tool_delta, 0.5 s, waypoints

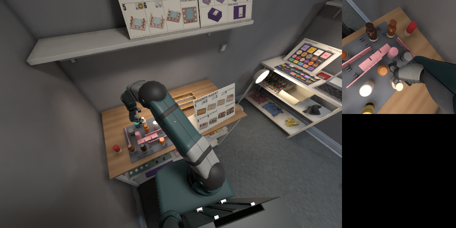R -222 720 495, 53 80 29, -68 61 -41, 0, tips 56 69 96, 20 42 117, 6 40 64. Base. Head -14 53. Camera 857, 0 80 60, 100 0 0

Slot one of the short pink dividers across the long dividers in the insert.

R508557457500457445500t500500500i500500500m500500500 B500500500 E501500
